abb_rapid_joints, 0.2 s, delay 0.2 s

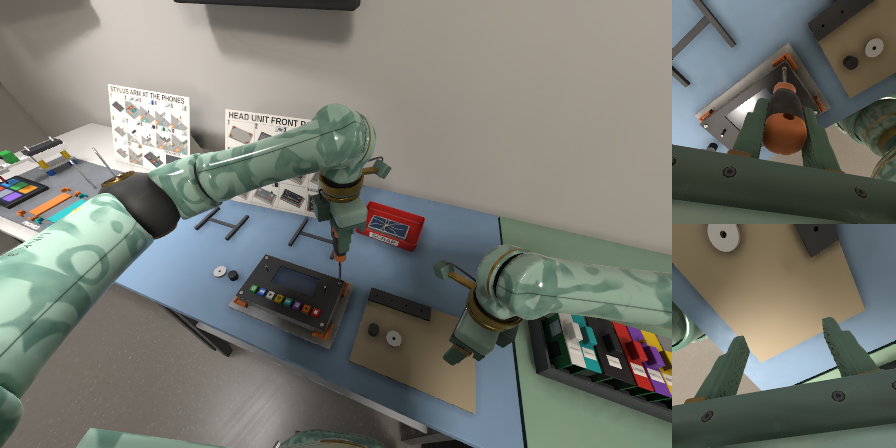R joints 78 55 -95 135 100 -101 56, 318 -207 97, -1 -1 -100, 83 -56 -1, 73. L joints 82 16 -73 97 127 -132 -118, 445 30 209, 0 0 -100, -90 -44 0, 31. Torso joints 355. Base. Camera 139 8 573, 69 7 -72, 10 -100 0
T_ROB_R: MoveAbsJ [78.2,55.4,-95.5,134.5,100.1,-100.6,56.2], vmax, fine, tool0;
T_ROB_R: g_MoveTo 73.2;
T_ROB_L: MoveAbsJ [82.2,15.5,-72.7,97.0,126.6,-132.4,-117.7], vmax, fine, tool0;
T_ROB_L: g_MoveTo 31.0;
Set_torso [355.3];
Set_base [0.0,0.0,0.0];

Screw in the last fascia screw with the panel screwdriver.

T_ROB_R: MoveAbsJ [78.2,55.5,-95.5,134.6,100.1,-100.6,56.2], vmax, fine, tool0;
T_ROB_L: MoveAbsJ [84.6,15.8,-73.9,96.9,128.0,-130.8,-112.3], vmax, fine, tool0;
T_ROB_L: g_MoveTo 0.0;
Set_base [-0.2,-0.1,0.0];
